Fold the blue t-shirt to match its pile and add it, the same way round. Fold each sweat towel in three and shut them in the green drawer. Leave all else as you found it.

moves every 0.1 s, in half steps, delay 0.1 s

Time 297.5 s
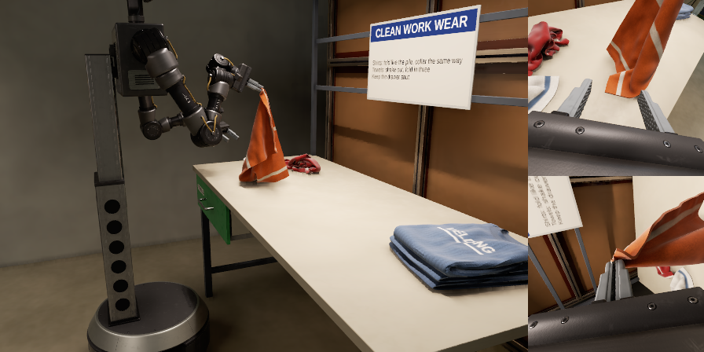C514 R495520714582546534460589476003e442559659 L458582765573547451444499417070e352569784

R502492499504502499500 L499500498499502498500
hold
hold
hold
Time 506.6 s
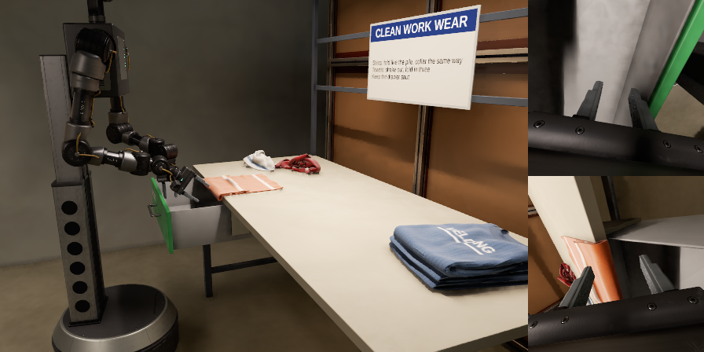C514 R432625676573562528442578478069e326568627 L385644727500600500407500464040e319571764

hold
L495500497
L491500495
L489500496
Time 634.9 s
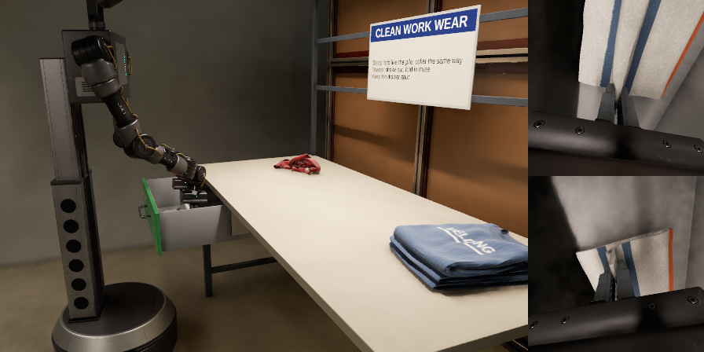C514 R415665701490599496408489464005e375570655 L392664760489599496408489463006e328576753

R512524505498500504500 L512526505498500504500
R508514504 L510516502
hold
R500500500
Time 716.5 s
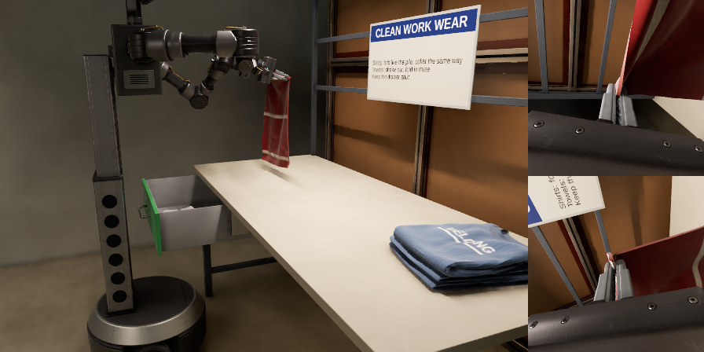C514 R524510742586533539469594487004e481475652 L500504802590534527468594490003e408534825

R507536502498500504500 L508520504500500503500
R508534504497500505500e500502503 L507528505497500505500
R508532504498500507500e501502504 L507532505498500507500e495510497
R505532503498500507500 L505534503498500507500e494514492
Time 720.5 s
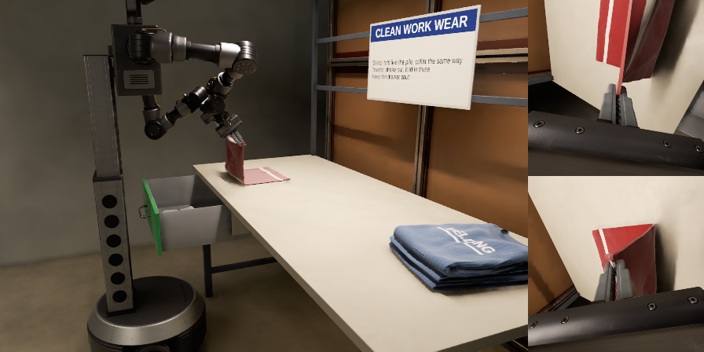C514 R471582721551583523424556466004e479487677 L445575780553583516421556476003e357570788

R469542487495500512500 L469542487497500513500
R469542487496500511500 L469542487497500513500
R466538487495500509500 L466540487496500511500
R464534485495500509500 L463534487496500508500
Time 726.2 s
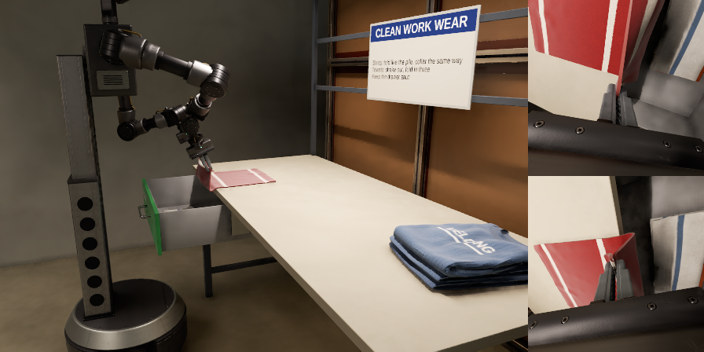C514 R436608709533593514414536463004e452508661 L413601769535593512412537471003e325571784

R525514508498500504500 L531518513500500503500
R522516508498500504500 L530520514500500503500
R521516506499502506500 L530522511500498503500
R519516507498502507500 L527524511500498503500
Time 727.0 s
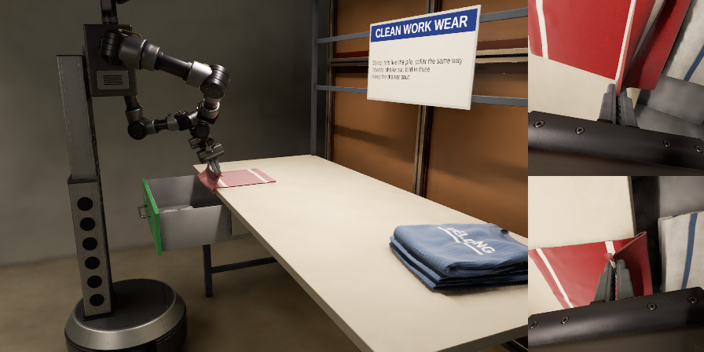C514 R445614712528595512412530463004e452509660 L426610774531595510411532469003e337569786

R519524507496502511500 L525536508492498522500
R519522507496500511500 L522534508492498525500
R515516506495500509500 L516524507494498524500
R508514504496502508500 L511514504492498522500
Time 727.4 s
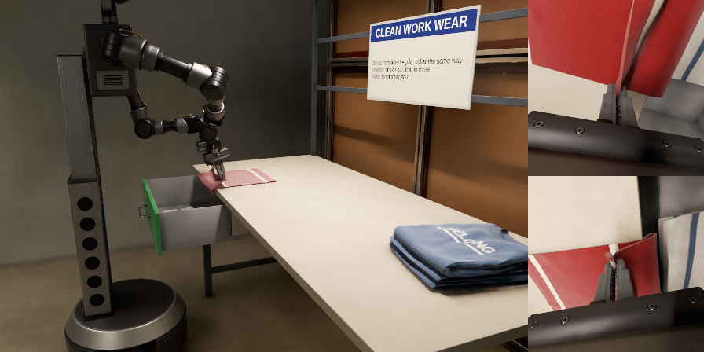C514 R449618714522597509410524463004e451511662 L430616776518598506408519467003e348568779

R505510503496502508500e499498514 L507510502493498519500
R505510503498500510500 L506508501492500522500
R508510504496500508500 L505508503492500522500
R507512502495500509500 L507508502492498522500
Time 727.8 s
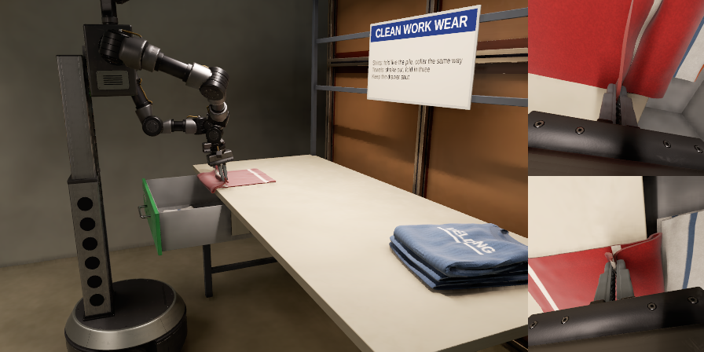C514 R451621715516598507409517463004e450511665 L433620777502600501406503466003e358564775

R507510502496502511500 L507508502494498524500
R505508503496502511500 L507506502492498525500
R504510502496500511500 L507506502490498526500
R504508502495500509500 L505506503491498523500
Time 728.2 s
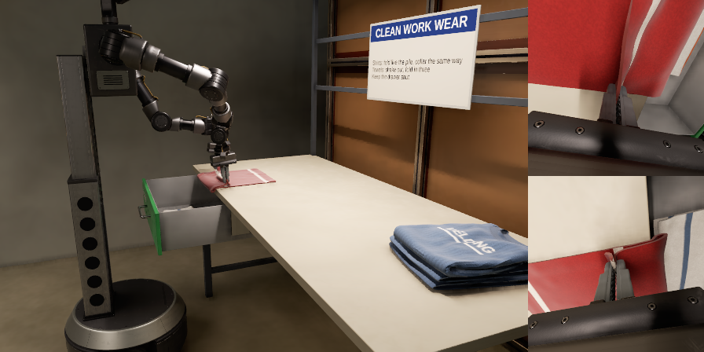C514 R453623715508600504407509463004e449512667 L434622777483598494408482465003e369559775

R504506502 L504502502494500515500
hold
hold
hold
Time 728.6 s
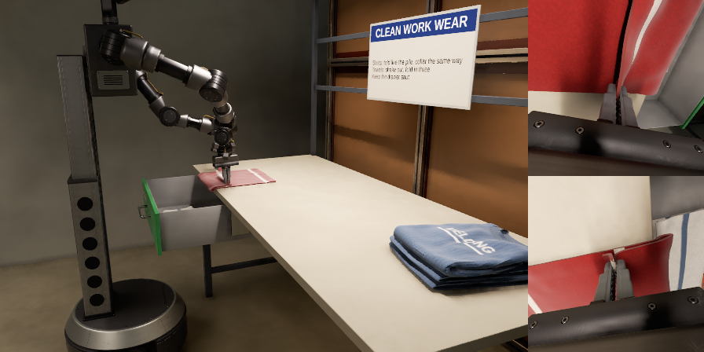C514 R454625716504600501407504463004e448513670 L435623777472595489411470466003e377554777

R499498498
L500502500500500500537
hold
hold
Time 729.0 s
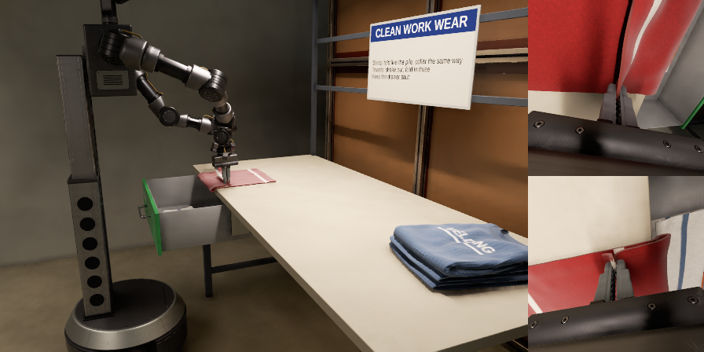C514 R453625716504600501407505463004e449513670 L435623777472596490411470466007e377554777

L500498500
hold
L506496501500500497500
L515494506502500496500
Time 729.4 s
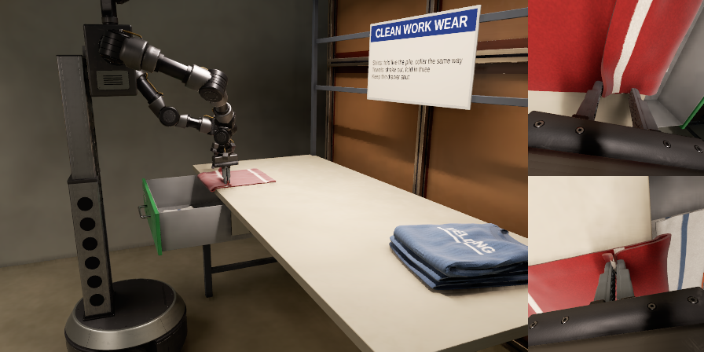C514 R453625716504600501407505463004e449513670 L435623777472595489411470466040e377554777

L520492509502500496500
L523492509502500496500
L522486508504500492500
L515480506505500488500
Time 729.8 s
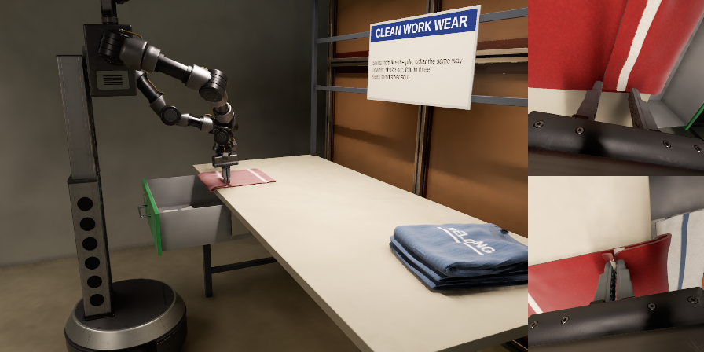C514 R453625716504600501407505463004e449513670 L439621779475596491410473466040e379553778

L509474505506500485500
L508472504506500485500
L509472505506500485500
L511472504506500485500
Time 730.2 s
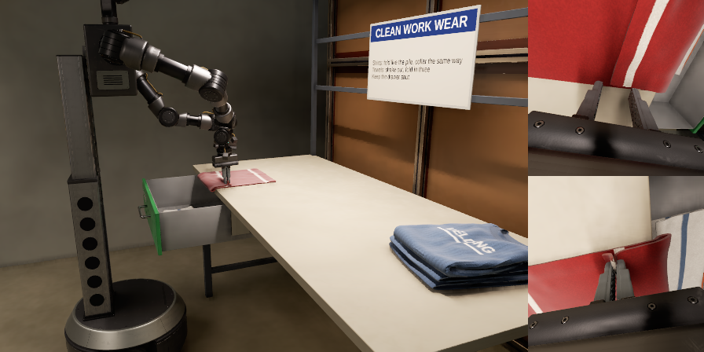C514 R453625716504600501407505463004e449513670 L442616780485599494408484465040e376555777

L507480502504500489500
hold
L500498500
L500500500500500500500
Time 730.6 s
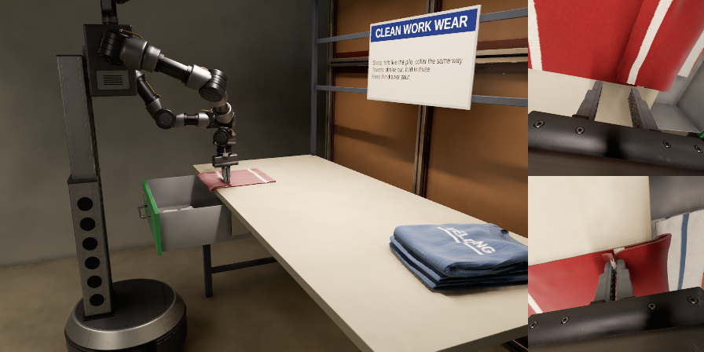C514 R453625716504600501407505463004e449513670 L443612780492600497407492464040e373557776

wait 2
R500502500
R500504500
hold
R500504500
R500504500501500502510
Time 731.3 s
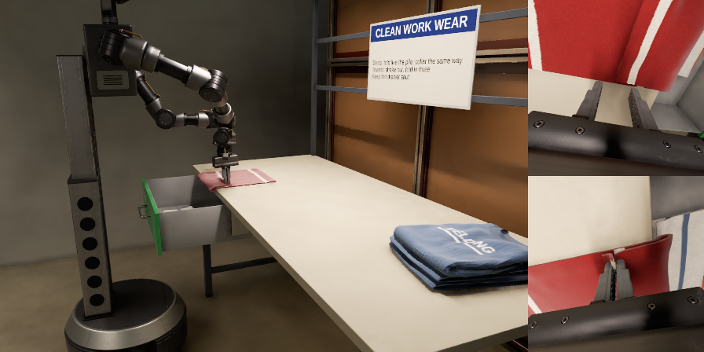C514 R453625716504600501407505463004e448514670 L443612780492600497407492464040e373557776

R501504502
R504502502500500500518
R508500504
R511500504500500500512
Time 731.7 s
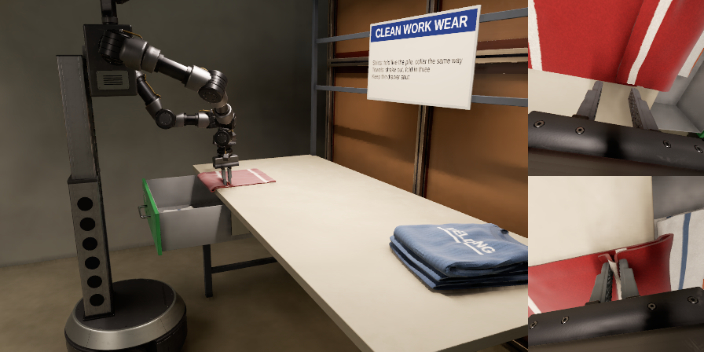C514 R454626716504600502407504463013e448514670 L443612780492600497407492464040e373557776

R511500504
R508502504500500500509
R510502502
R510502502
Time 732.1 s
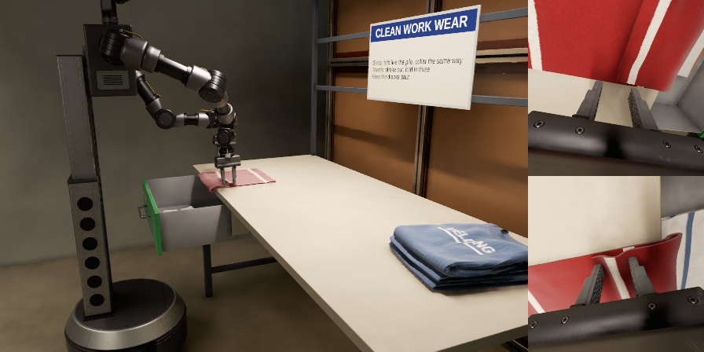C514 R456626717504600502407505463041e448514671 L443612780492600497407492464040e373557776

R508502504
hold
hold
hold
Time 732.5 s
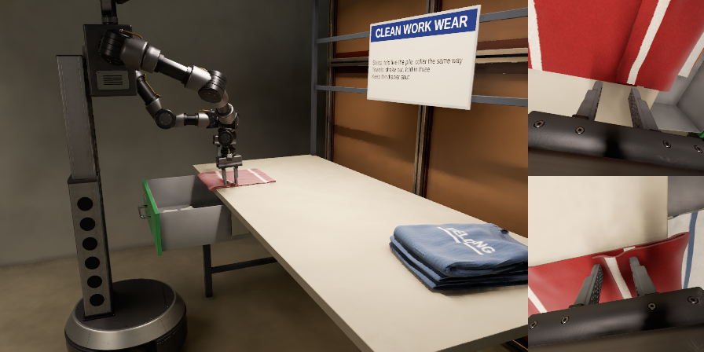C514 R458626717504600502407504463041e447514672 L443612780492600497407492464040e373557776

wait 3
R500502500
R500504500
R501504502500500500508
R504502502
R508502504500500500516
R509504505
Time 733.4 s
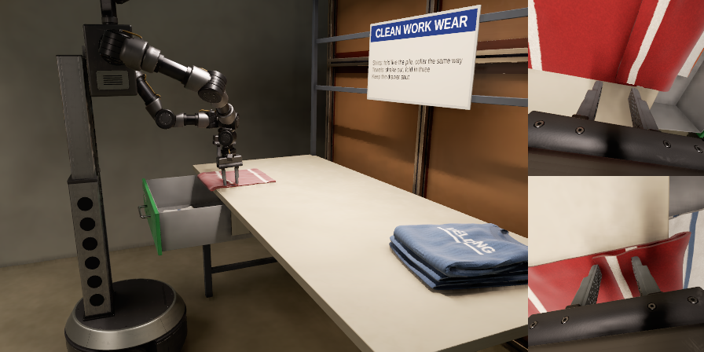C514 R458626718504600502407504463053e447515672 L443612780493600497407492464040e373557776

R507504502
hold
hold
hold
R504480499 L500498497504500492532
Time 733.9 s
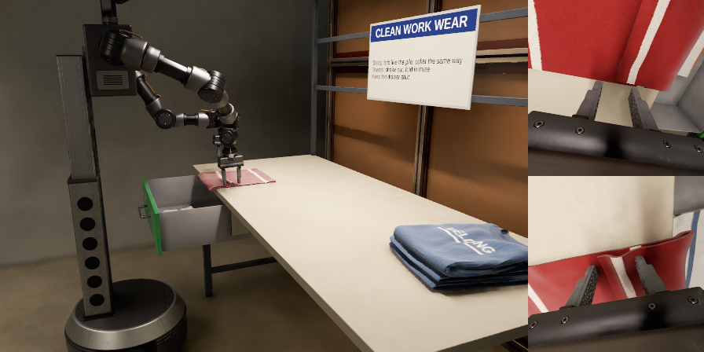C514 R459627718504600502407504463057e447515673 L443612780493600497407492464040e373557776

R506456498500502497515 L495496494506498482500
R504448499503502487500 L487496490510498474500
R499450498508502478500 L480494488511500470500
R497452497511500473500 L476494486513500469500
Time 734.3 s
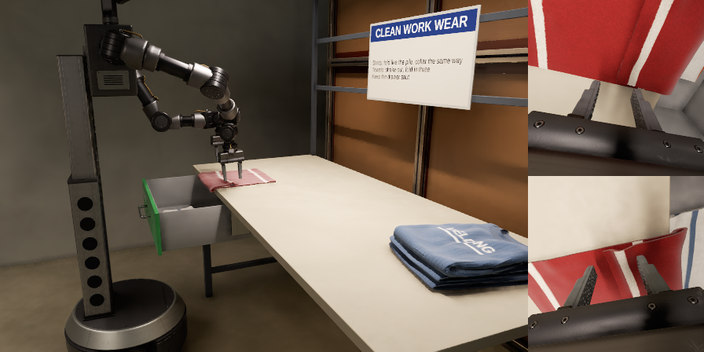C514 R460620718507600502407507464068e450510670 L442611779503600502407504463054e366561775

R497456497511500475500 L479496487511500470500
R500474500506500485500 L487498490507500481500
R501492502
L503502500499500498500
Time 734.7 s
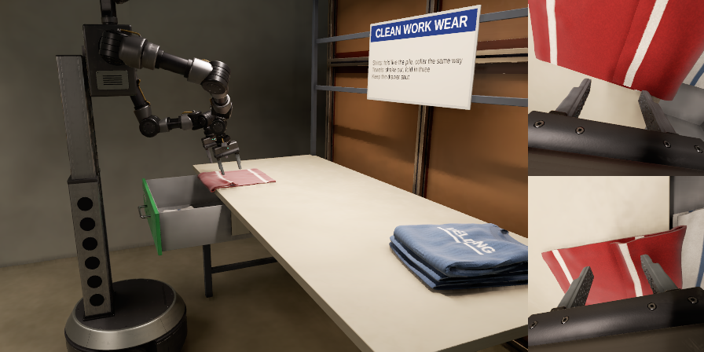C514 R459611718523597509410525465072e453506663 L438610777523597510410525465072e352566783

hold
hold
hold
hold
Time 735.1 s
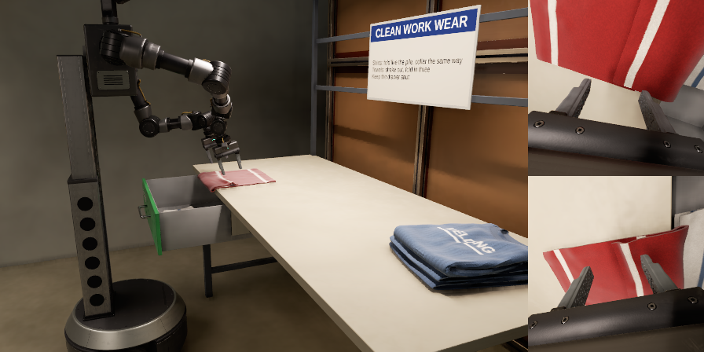C514 R460611718523597509410525465072e453506663 L438611777523597509410525465072e352566783

R498500501
R498500501
hold
hold
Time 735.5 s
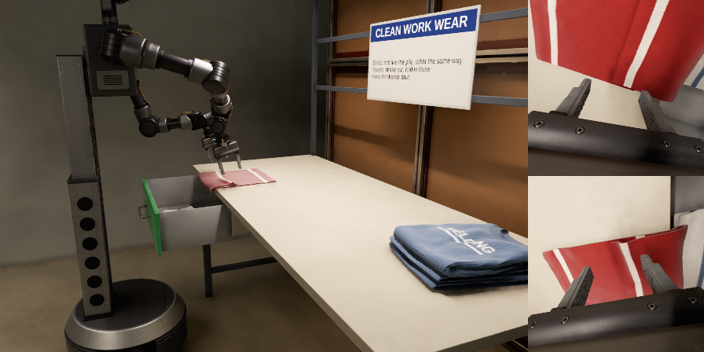C514 R459611718523597509410525465072e453506663 L438611777523597509410525465072e352566783

B499500500
B490500500
B477500500
R495496497502500499500 B467500500
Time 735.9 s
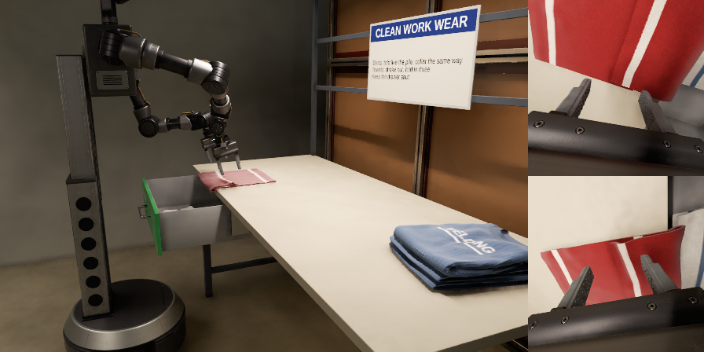C514 R459612718523597508410524465072e451506663 L437611776523597509410525465072e350566782

B468500500
B479500500
hold
hold
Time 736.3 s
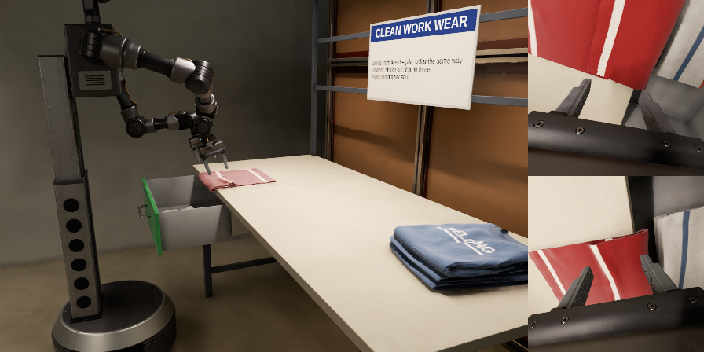C514 R444610713524596510410526465072e440506659 L423609772524596510410526465072e339566778

hold
hold
R490494498
hold
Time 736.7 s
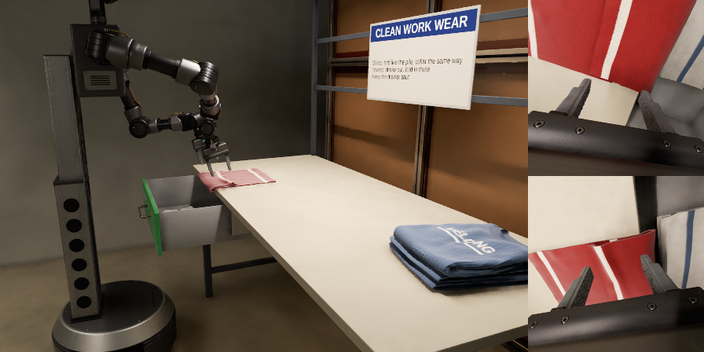C514 R448612714523597509410525465072e440506659 L427611773523597509410525464072e339566779

hold
hold
hold
hold
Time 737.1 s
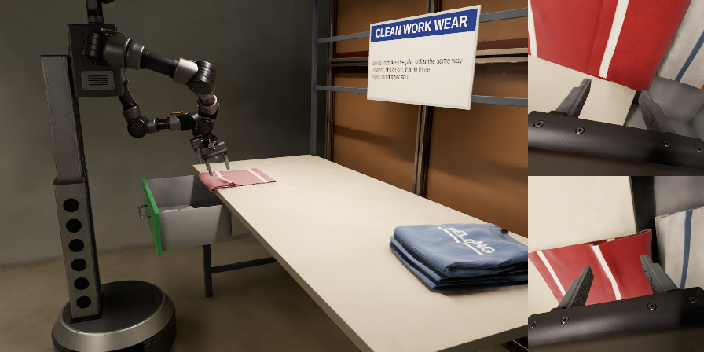C514 R447612714523597509410525465072e440506659 L425611773523597509410525465072e339566779

R485498494504500486500 L485496494507500486500
R474496490510500474500 L471496487511500473500
R471496490511498470500 L463500484511500470500
R475496492510498471500 L468502483508502472500
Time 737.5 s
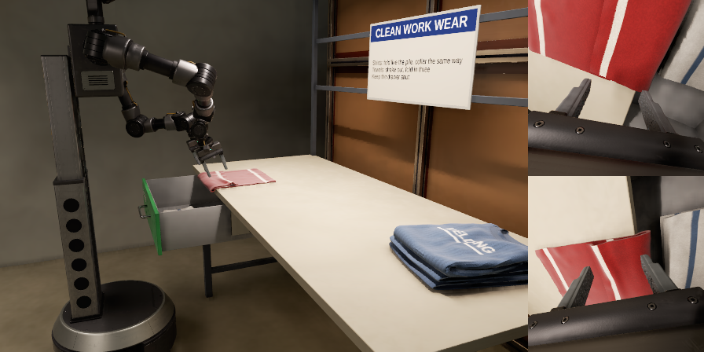C514 R444611712532594512412534466072e439507657 L423610771532594514413535466072e334566788

R478502492510500474500 L474504485508502475500
R481506493509500480500 L477508488506502479500
R484506493507500481500 L480510491506500482500
R482508491507500481500e489530486 L480510491506500482500
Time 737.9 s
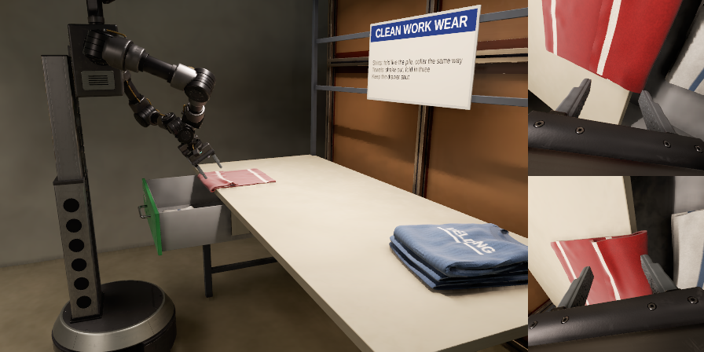C514 R439611711550585519421553469072e438512655 L417611768550584520421554470072e338556814

R481506493507500481500e488528489 L478508492506500482500
R481508490507500481500e492516506 L478508492506500482500
R481506493509500480500 L478510492506500482500
R478508492509500480500 L478510495509500482500
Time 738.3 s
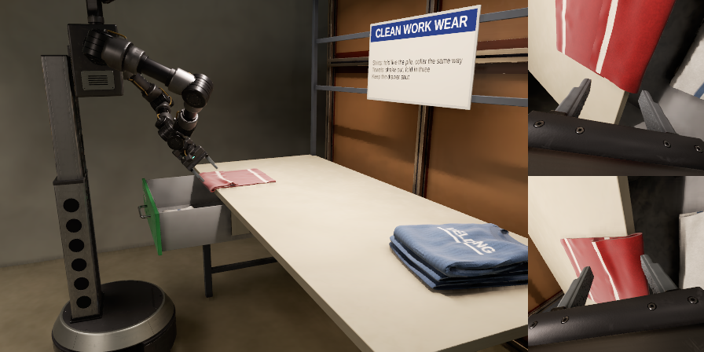C514 R435613709561576523429565472072e436517654 L413613766561576524430566472072e359540821

R478506492509500480500 L475510495510500481500
R478508489506500479500e480514566 L475508495510500481500
R481512490508500478500e465532571 L476512494509500480500
R478528492508500475500e443568563 L475530489511500478500
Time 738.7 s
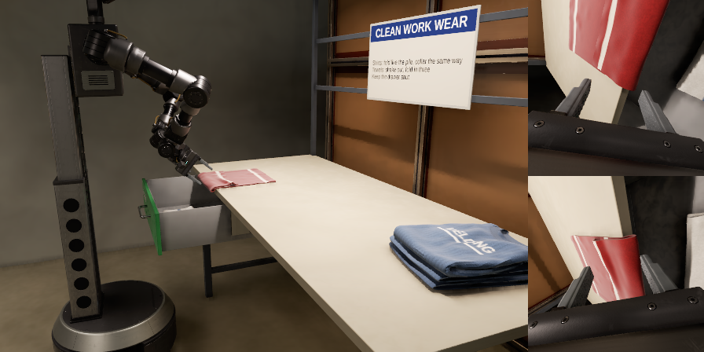C514 R431615707571564528440577477072e433518665 L408614765571564528440577476072e380528808

R476542494510500474500e422598541 L474546488512500474500
R472550492510502471500e407612520 L470552489512500474500
R474546490510502474500e408602508 L471546487511500475500
R482528491e442560502 L481526490
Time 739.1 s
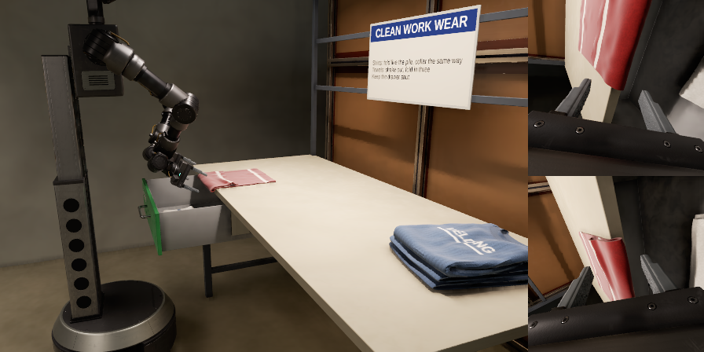C514 R426623706582547532456588483072e419535676 L404623763582547532456588482072e381535792

R493512495501500494500 L489512493
R502502499
L497504500501500502500
hold
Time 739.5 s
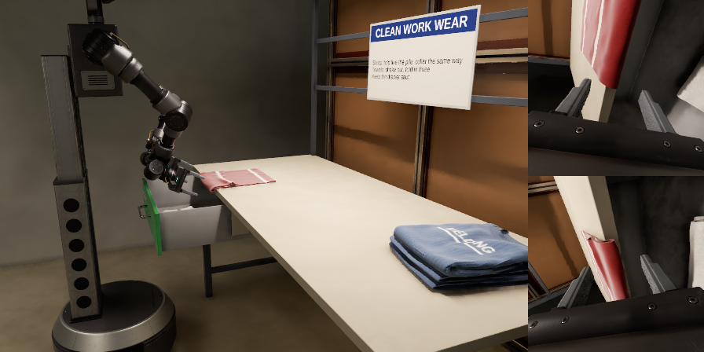C514 R425625705584543533460590484072e411543676 L402625763584544533460590484072e378541787

hold
hold
R511506501502512499500 L511508504502496499500
R524514504500524497500 L522514508500494497500
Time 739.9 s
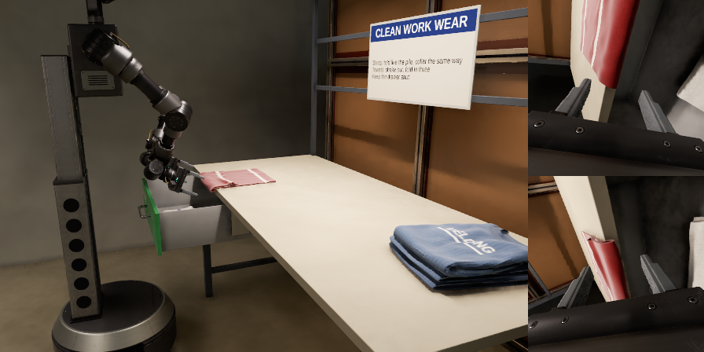C514 R425625705584543532460590484072e411543676 L402625762584543533460590484072e377541787

R529518504499528496500 L526518510500492497500
R529516504500526497500 L527516511500492497500
R536510509500516500500 L537510513
R547504516500506500500 L548504517502498499500
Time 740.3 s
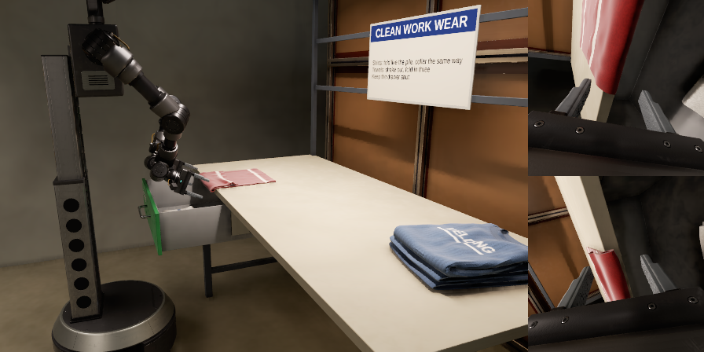C514 R431629706590541516460591492072e408546677 L408629765583541538463591483072e376543785

R556502521e519470529 L556500521
R552502522e532470504 L553500521e517486483
R536498515e529478489 L534500513e513490481
R517496504500500500488e518488490 L514496504500500500488e507494489
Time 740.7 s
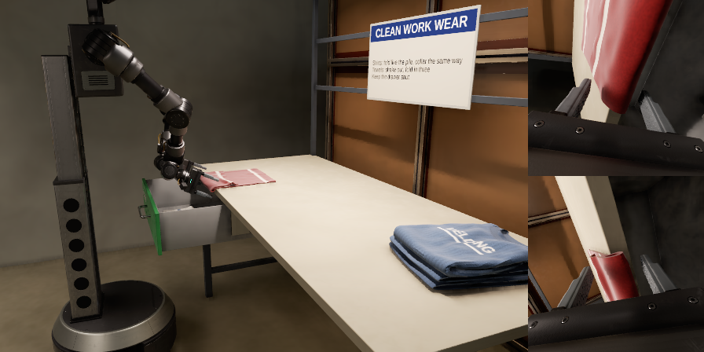C514 R442629710590540515460591493072e411541682 L419629769583541538463591483072e379540783

R500496497
R493494498502498496476 L494494499502500496480
R492494499 L492494499502500493500
R493494498502500493487 L492494496501500494488
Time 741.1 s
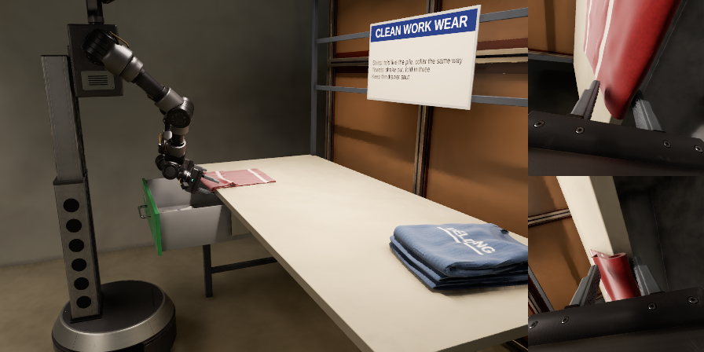C514 R442628710591539516462592493048e413540680 L419628769584539539464592484048e380540782

R493496495 L493496495502500496500
R495494497503500495488 L492496496503500495488
R493496498503500495500 L492496496503500495500
R493496498502500493488 L493496498501500494490
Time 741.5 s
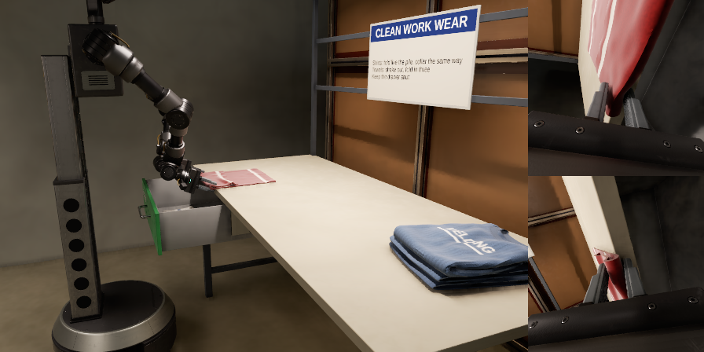C514 R441628709592536516464593494024e412541679 L418628768585536539467593485024e379541781

R493498498 L495498497501500494490
R495498497502500496500 L496498498502500496497
L497498500503500497500
hold
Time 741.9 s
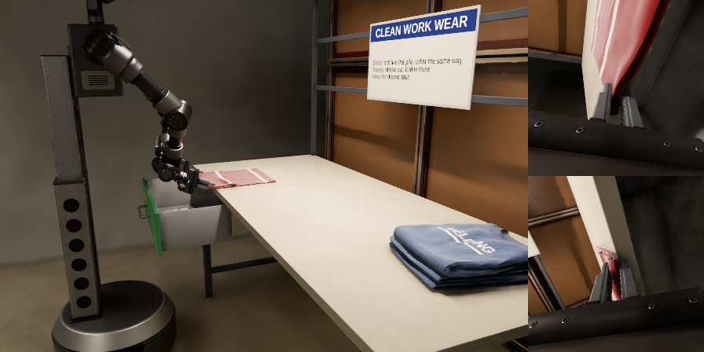C514 R439627709593532516468595496013e411542678 L417627768586532539471595486012e377543780

hold
R500498500500500500494 L499500498500500500494
R498500501500500500494 L499500498500500500494
R497500500500500500494 L499500498
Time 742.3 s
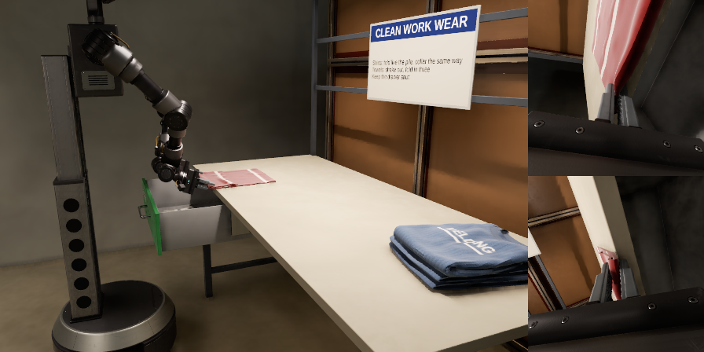C514 R439627709593532517468595496013e411542678 L416627768586532540471595487007e377543780

R497500500500500500494
hold
R500500500
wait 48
R506480501500498503500 L504480502498502504500
R511460504497494505500 L509460505496504508500
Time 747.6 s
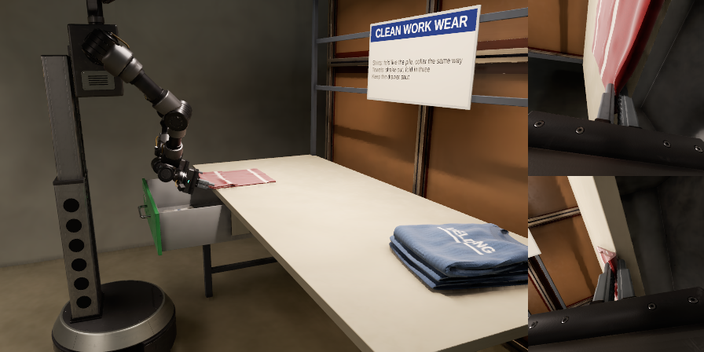C514 R439627709593532516468595496006e410543678 L416627768586532540471595487007e377543780

R515448506496494508500 L514448507496504508500
R514450507496494508500 L514450507496506508500
R514448507498494507500 L514450504496506508500
R512448505496492508500 L513448503496506508500
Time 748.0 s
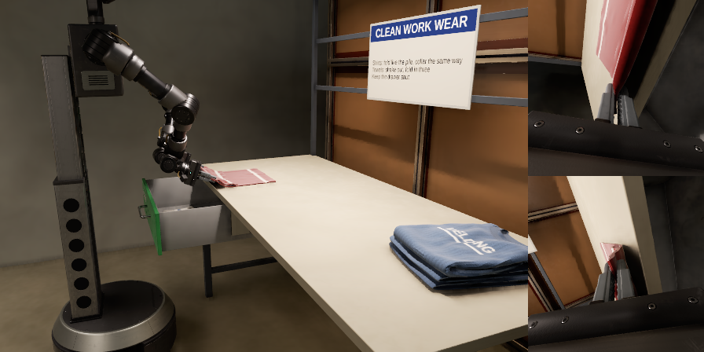C514 R442618710591537519463593492006e420535674 L418618769585538536465593485007e382535790

R507446502496492508500 L508446504496506508500
R504446502496492508500 L504444502498506510500
R503444503495492509500 L503444500498506510500
R503442503496494511500 L501444502496506511500
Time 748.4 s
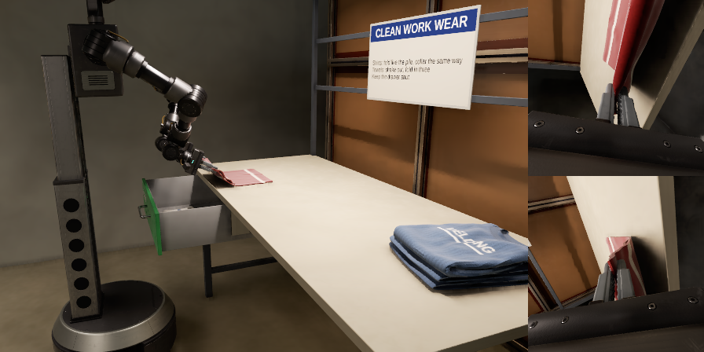C514 R443606711587543523458590488006e428526667 L420606769584544531458590485007e386526800

R501442502496494511500 L503442503496506511500
R503444500496492511500 L503442500498506510500
R503444500496492511500e515484446 L503444500498506510500e475486557
R501442502498492510500e506496435 L500444500496508511500e464494561
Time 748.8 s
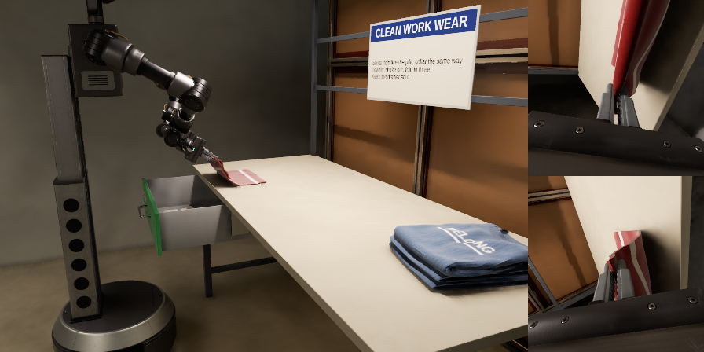C514 R443596711583550525452586483006e434520656 L421596769582551527452586484006e384520812

R498448501496494508500e497510430 L499448498498506510500e458506556
R497450500497496505500e487522428 L499450498498504507500e450518549
R494454499498496507500e476536427 L496452498498504507500e443528544
R494454499498496507500e463550427 L495452497498504507500e435538541
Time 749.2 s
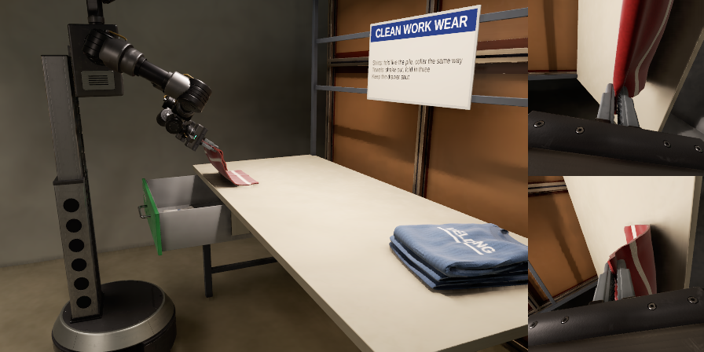C514 R444584712578557528448582478006e433522642 L421585769579557523445582485006e374521824

R496452501499496506500e447564430 L497452497498504504500e431548529
R494450499499496506500e429578437 L497452497498504504500e426556517
R494450499499494506500e411588452 L496452495498504504500e424560506
R493450498498496504500e398592470 L495452497499504506500e427560493
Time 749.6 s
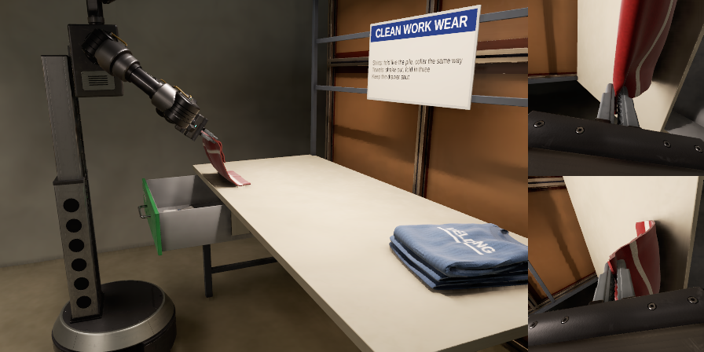C514 R443573712573561529444579475006e422536627 L420573769576562519440579486006e359532830

R486454496498498504500 L486454496498502504500
R478460492 L478460492498500504500
R474462490498500501490 L474462490500500503500
R474468490497500503500 L475470489500500503500
